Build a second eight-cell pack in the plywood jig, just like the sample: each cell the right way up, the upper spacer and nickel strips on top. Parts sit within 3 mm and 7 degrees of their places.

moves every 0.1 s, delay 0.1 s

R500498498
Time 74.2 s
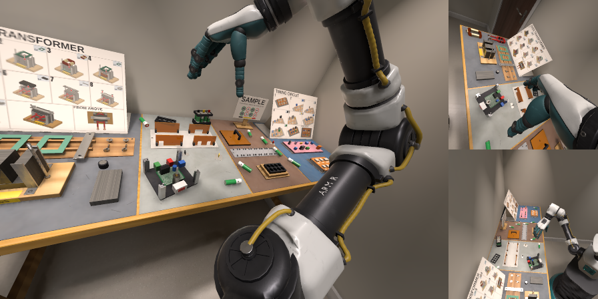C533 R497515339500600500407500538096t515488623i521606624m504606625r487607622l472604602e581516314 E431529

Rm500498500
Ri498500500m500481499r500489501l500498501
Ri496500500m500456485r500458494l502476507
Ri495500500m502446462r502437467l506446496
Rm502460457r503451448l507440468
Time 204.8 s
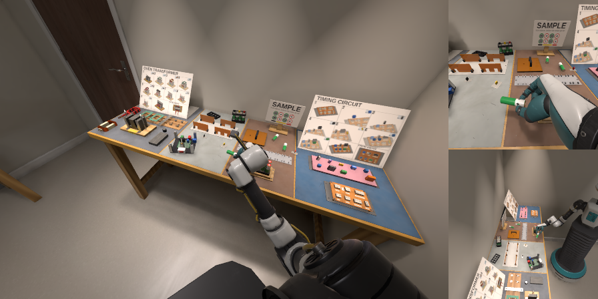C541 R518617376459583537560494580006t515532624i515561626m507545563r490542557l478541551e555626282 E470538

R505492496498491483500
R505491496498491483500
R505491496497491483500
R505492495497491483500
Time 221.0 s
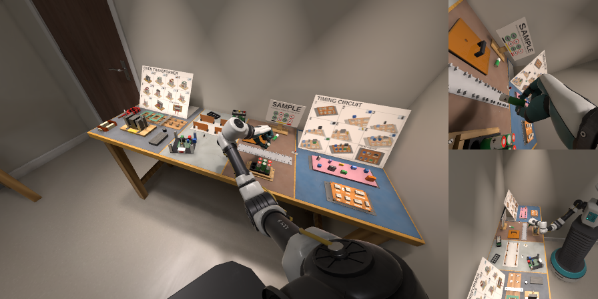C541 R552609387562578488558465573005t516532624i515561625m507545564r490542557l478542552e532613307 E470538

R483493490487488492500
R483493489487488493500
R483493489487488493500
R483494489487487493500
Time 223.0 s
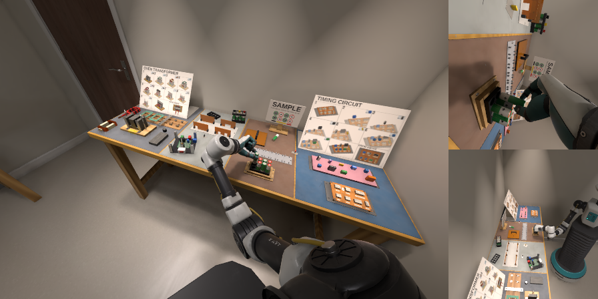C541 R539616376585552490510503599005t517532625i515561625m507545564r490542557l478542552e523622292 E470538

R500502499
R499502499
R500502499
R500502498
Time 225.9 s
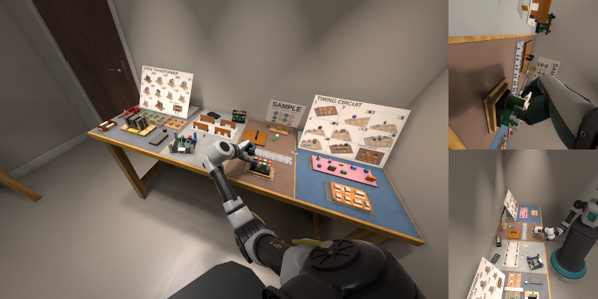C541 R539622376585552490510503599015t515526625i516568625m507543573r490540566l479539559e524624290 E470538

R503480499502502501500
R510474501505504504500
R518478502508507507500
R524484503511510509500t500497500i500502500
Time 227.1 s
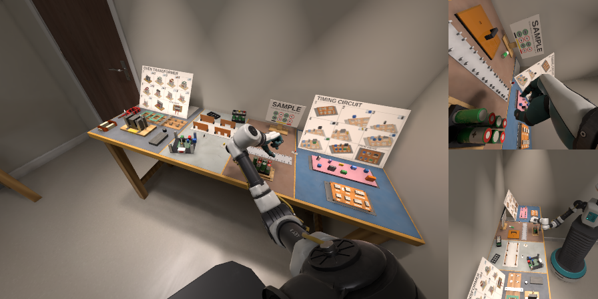C541 R562612379560579488550474583018t515523625i515570625m506543574r490540566l479539560e546618300 E470538

R524497502512513508500
R524497502512513507500
R523497501513513507500
R523497501513514506500
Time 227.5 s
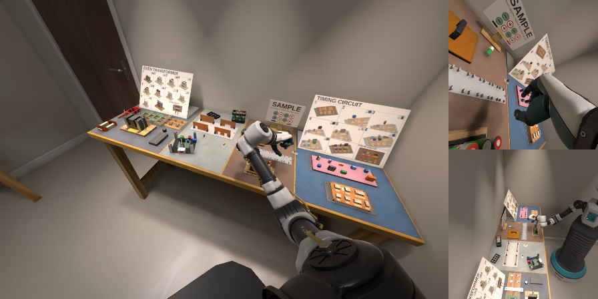C541 R572612381549587492567468567018t515523625i515570625m506543574r490540566l479539560e556614302 E470538

R523497501513514506500
R523497501513514506500
R523497501512513506500
R523498501512514505500
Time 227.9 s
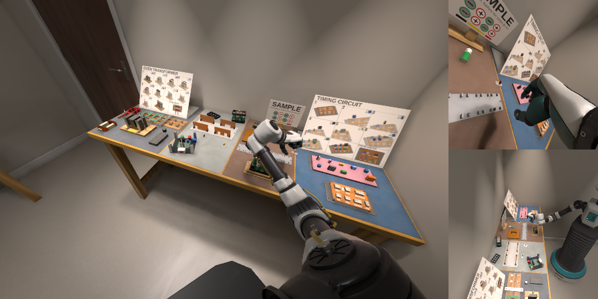C541 R581612382540592500582464545018t515523625i515570625m506543574r490540566l479539560e566610302 E470538

R522498501513514505500
R521498501513514505500
R521497501513514504500
R521497501513514504500
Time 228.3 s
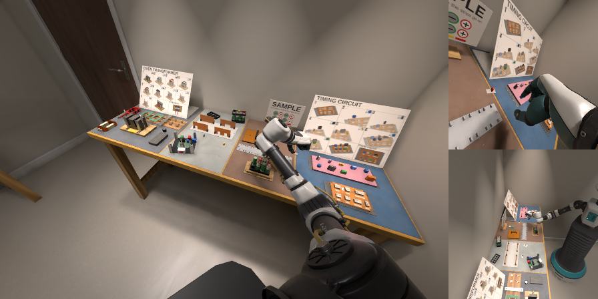C541 R590612383534594509591465522018t515523625i515570625m506543574r490540566l479539560e574605302 E470538

R521498501513515504500
R521498501513515504500
R520498501513514503500
R520498500513514503500
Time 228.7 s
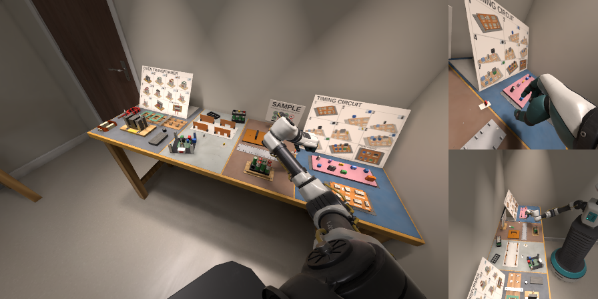C541 R599612385532593520595468496018t515523625i515570625m506543574r490540566l479539560e579601302 E470538

R520498500513515502500
R520498501512515502500
R520498501513514502500
R519499501513514502500
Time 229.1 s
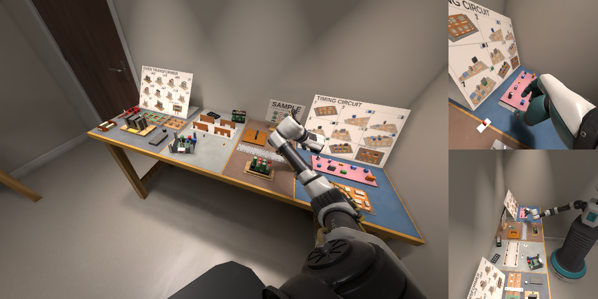C541 R607612386534589529592474471018t515523625i515570625m506543574r490540566l479539560e581598302 E470538

R519501500513515502500
R519501501513515501500
R519502501513515501500
R518504501513515501500
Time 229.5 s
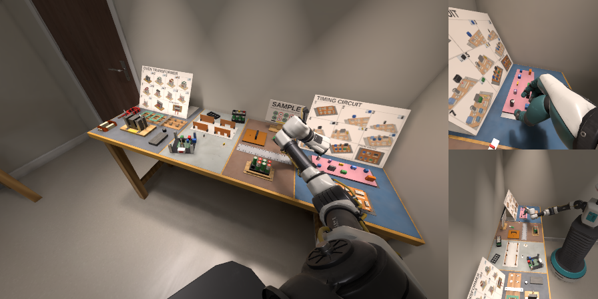C541 R616613387539584538584484448018t515523625i515570625m506543574r490540566l479539560e582596303 E470538

R518506500513515500500
R517511500513514500500
R516520501512514500500
R512520501509511500500
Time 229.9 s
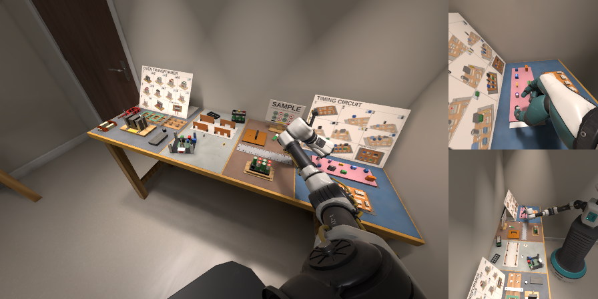C541 R624617388547577544571496430018t515523625i515570625m506543574r490540566l479539560e580596306 E470538

R505511499
hold
hold
R500497498
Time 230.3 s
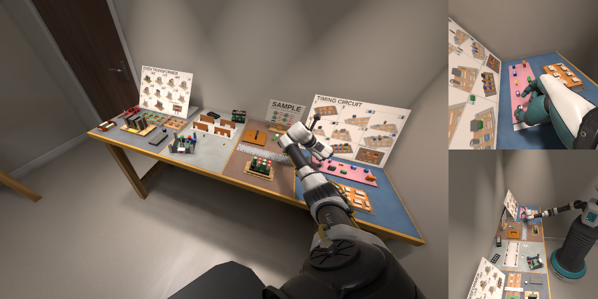C541 R626622388550574544566500425018t515523625i515570625m506543574r490540566l479539560e577597307 E470538

hold
B506502506
B517505516
B529508527
B537510535
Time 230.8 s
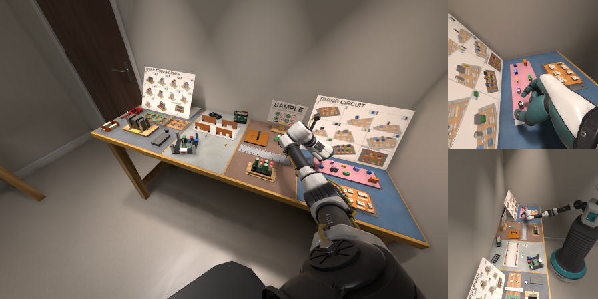C541 R625622389550574545566501425018t515523625i515570625m506543574r490540566l479539560e575597309 E470538

B541511538
B541511538
B535509533
B526507525
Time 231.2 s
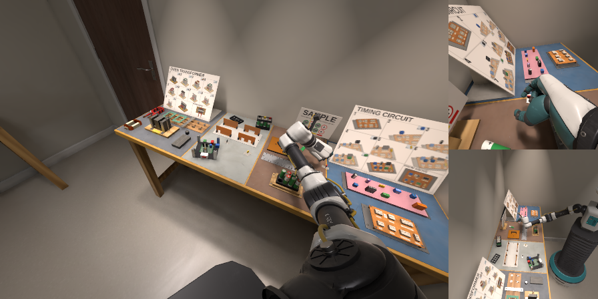C541 R626622388550574544566500425018t515523625i515570625m506543574r490540566l479539560e575597308 E470538

B514504514
hold
hold
hold
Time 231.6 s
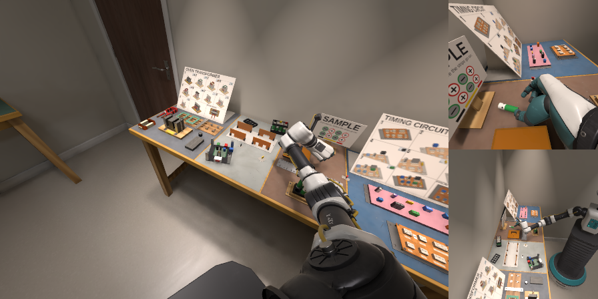C541 R627622388551574544566499425018t515523625i515570625m506543574r490540566l479539560e579597306 E470538

hold
hold
hold
hold
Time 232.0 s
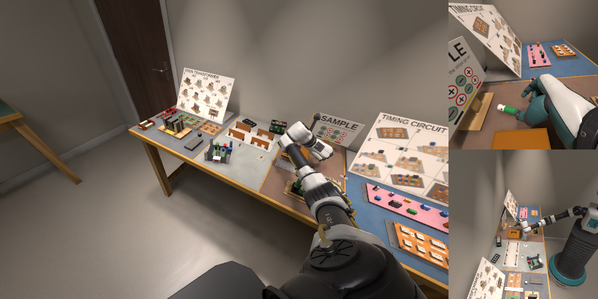C541 R626622389550574544566500425018t515523625i515570625m506543574r490540566l479539560e577597307 E470538

hold
R501505502
R502512506
R501511505
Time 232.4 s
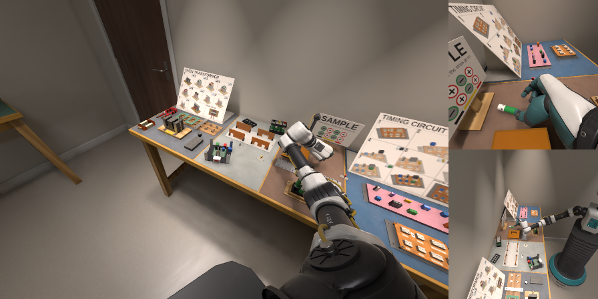C541 R626622389550574544566500425018t515523625i515570625m506543574r490540566l479539560e576597308 E470538

hold
hold
hold
hold
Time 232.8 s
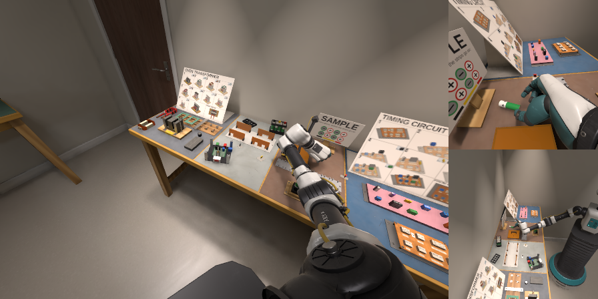C541 R627626391550574544566500425018t515523625i515570625m506543574r490540566l479539560e573597309 E470538

hold
R503506501
R506514504
R506518505
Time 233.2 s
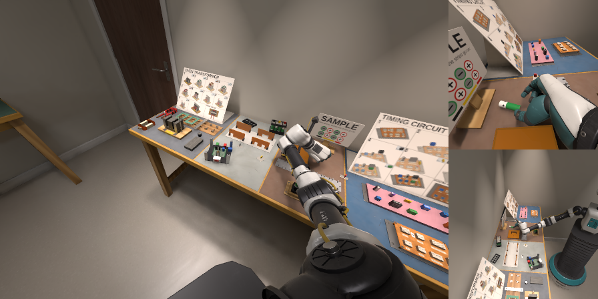C541 R628628391550574544566500425018t515523625i515570625m506543574r490540566l479539560e572597310 E470538

R505515505
R505512503
R503508501501500500500
R501503499
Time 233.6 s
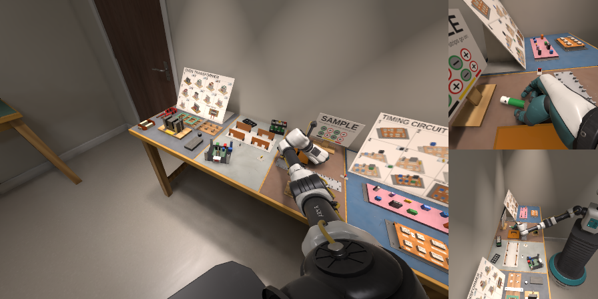C541 R630635394550574544566500425018t515523625i515570625m506543574r490540566l479539560e567596314 E470538

R500499498
hold
Rt499505500i500495500
hold
Rt499505500i500495500
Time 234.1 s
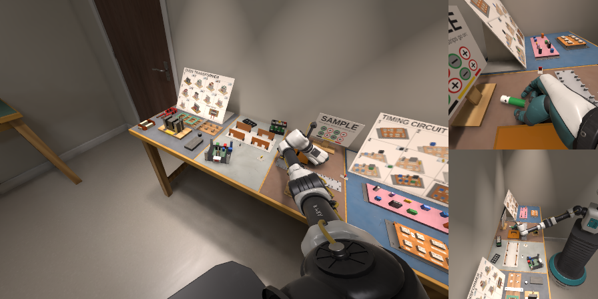C541 R631635394550574545566500425017t516524625i515570625m506543574r490540566l479539560e566596315 E470538

Rt499505500i500495500
Rt499505500i500495500
Rt499505500i500495500
Rt499506500i501494500
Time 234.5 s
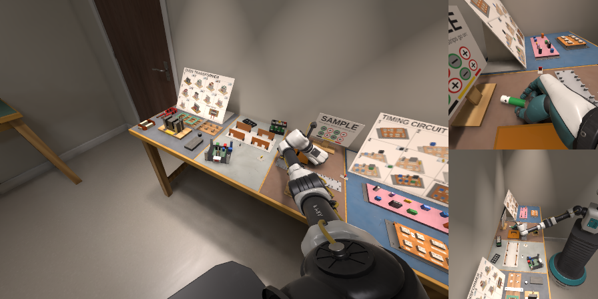C541 R631635394550574545566500425008t516530625i515563626m506543574r490540566l479539560e566596315 E470538

Rt499504500i500499500
R500499498t500507498i501493498r500500499l500500499
Rt500513495i502487495m500500497r500500497l501500497
Rt501518493i503482493
Rm500500497r500500497l501501497
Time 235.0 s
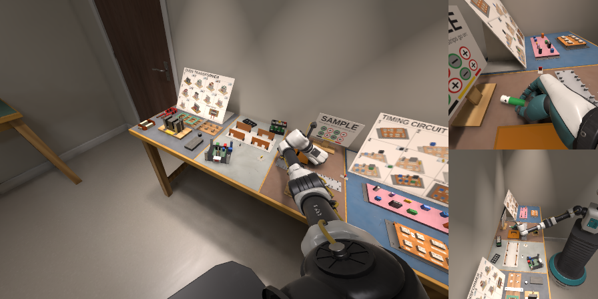C541 R631635394550574545566500425005t516532625i516561626m506543573r490540565l479539559e566595315 E470538

Rt501519494m500500497r500500497l501501497
Rt500518494m500500497r500500497
Rm500500497r500500497l500500498
hold
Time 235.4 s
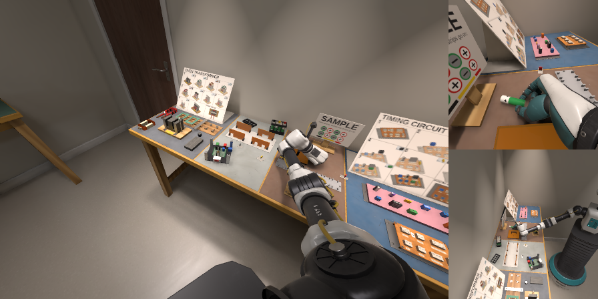C541 R631635394550574545566500425004t516533625i516560625m506544568r490540560l479540554e566595315 E470538

R499491498m500500497r500501497l500500498
R499479498
R495471497498497498500t501516495i502486495m500500497l500501498
R488472495493492495500t501511497i501491497m500500497r500501498
R481478494490488493500t501509498i501492498m500501498l500501499
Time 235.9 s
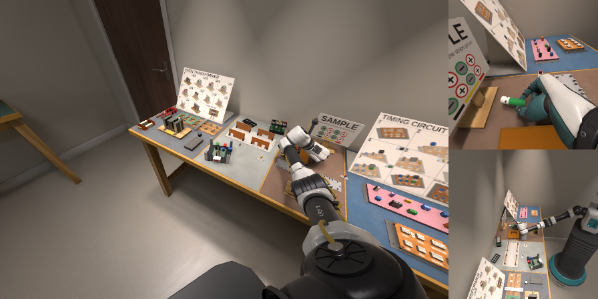C541 R630629394550574544567499426004t515533624i516560625m507544565r490541558l479540552e568596313 E470538

R479483494489486492500t501510497i502490497r499502499l500501499
R479488494488486492500t501512496i502488496
R480490494488487492500t501514496i502486496
R479491494488487493500t501512496i501488496
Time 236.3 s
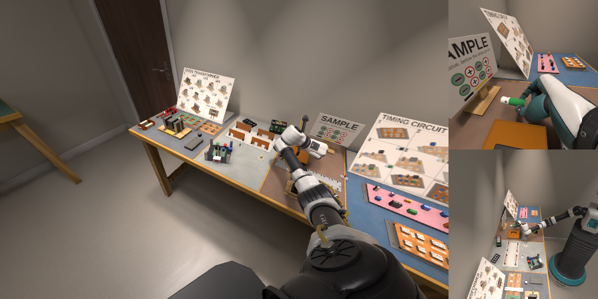C541 R622623392550576542578481441005t515533624i516561625m507545563r490542556l478542551e573600307 E470538

R479491494489486493500t501508498i501492498
R479491495489486492500
R480492495489486492500l500500501
R479493495488486492500
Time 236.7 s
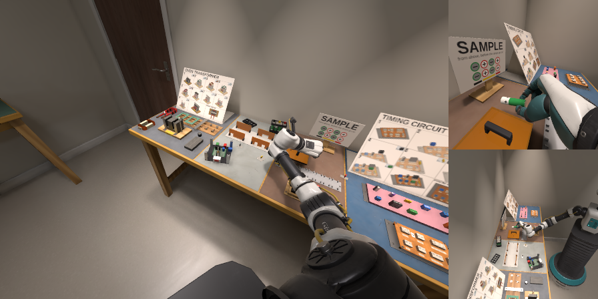C541 R613620390551577539585462464005t515533625i515561626m507545563r490543556l478542551e575605301 E470538

R480493494488487493500
R479493494489487493500
R479493495489486493500
R479494495489486492500
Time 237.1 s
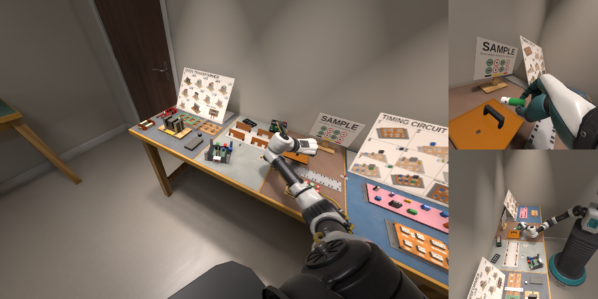C541 R605618388551578536586450485005t515533625i515561626m507545563r489543556l478542551e576607297 E470538

R480493495489487492500
R480493495489487493500
R479493495489486493500
R479494495488486493500
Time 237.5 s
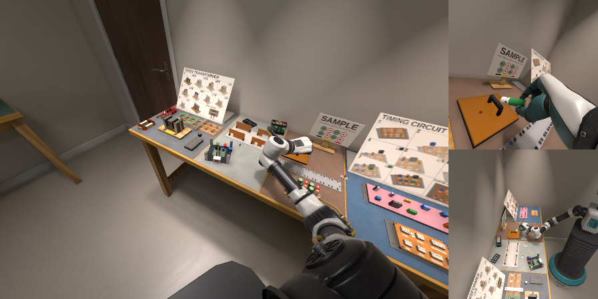C541 R597616387553578533580441511005t515533625i515561626m507545563r489543556l478542551e577609293 E470538

R479494495488486492500
R479493495489486492500
R479493494489486493500
R479493495489487493500
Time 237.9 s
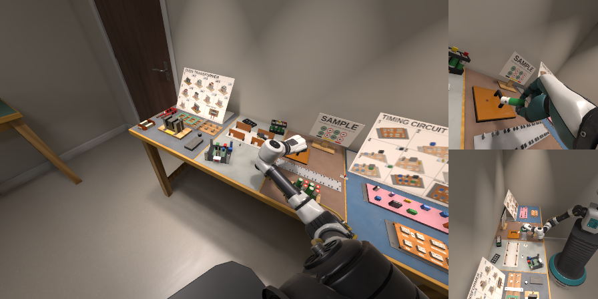C541 R588614385555577531568437536005t515533625i515561626m507545563r489543556l478542551e578611290 E470538

R479493495489487493500
R479493495489486493500
R479493495488486492500t502509498l501500500
R479493495488486492500
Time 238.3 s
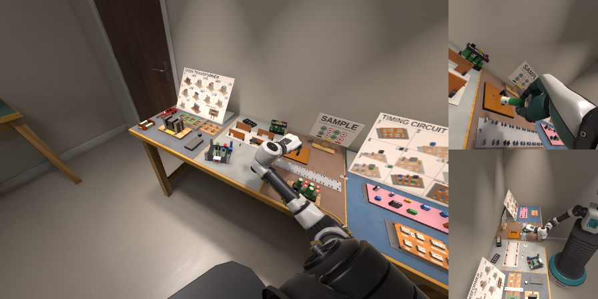C541 R580612383557577529553438558005t515533625i515561626m507545563r489543556l478542551e577613288 E470538

R479493495489486493500
R479494494489486493500
R479494494488487493500
R479493495488487493500
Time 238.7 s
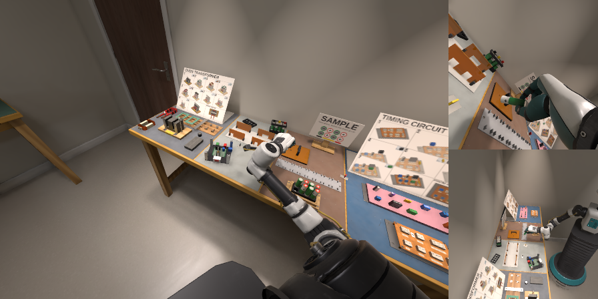C541 R572610382560575528533445577005t517533625i515561626m507545563r489543556l478542551e576615286 E470538

R478493495489486492500
R478494495489486492500
R479493494489486493500
R479493495488486493500
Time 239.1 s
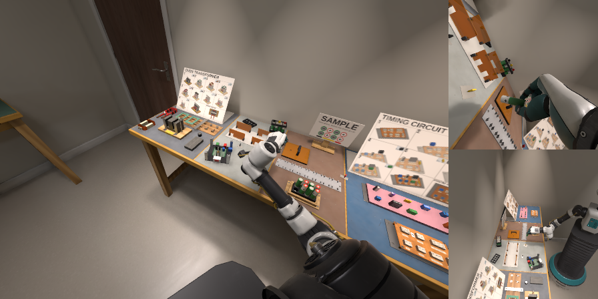C541 R562607380563572527509458590005t517533625i515561626m507545563r489543556l478542551e570618286 E470538

R479493495488486493500
R478494494488486493500
R479493494489487492500
R479493494489486492500
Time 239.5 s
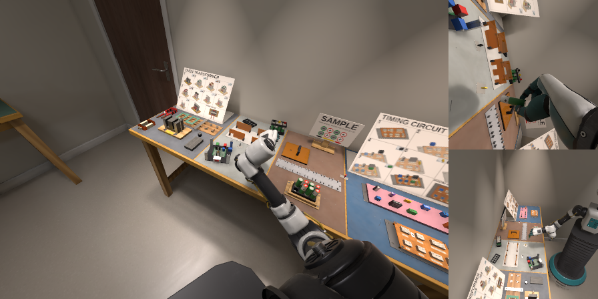C541 R555605378565571528489472595005t517533625i515561626m507545563r489543556l478542551e565620287 E470538

R479493495489486493500
R479494494488486493500
R479494494488487493500
R483494495491490494500
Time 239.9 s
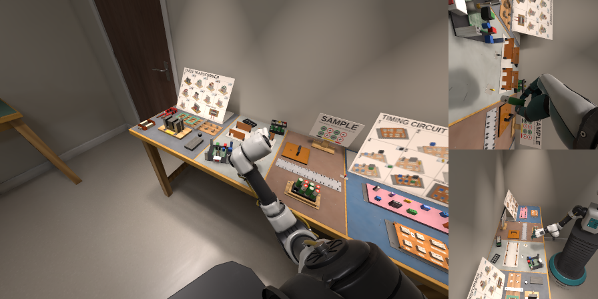C541 R547604376567568530468490594005t517533625i515561626m507545563r489543556l478542551e555622290 E470538

R491495497495494497500
hold
hold
R500499499
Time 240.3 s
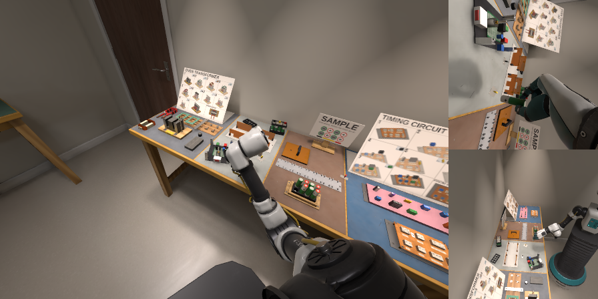C541 R543602375567567530459500591005t517533625i515561626m507545563r489543556l478542551e550622292 E470538

B499500499
Rt500508498i502490497 B491502492
B476506479
B461510465
